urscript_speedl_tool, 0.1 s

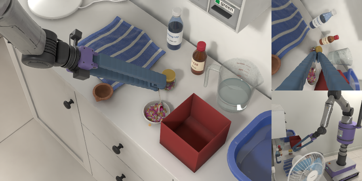R 48 1122 843, 75 63 21, 67 -70 -25, 0. Camera 1191, -1 81 59, 100 1 0

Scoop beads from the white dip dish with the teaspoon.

speedl(in_tool([-0.016, -0.039, -0.037, 0.02, -0.10, -0.03]), a=5)
rq_move(255)
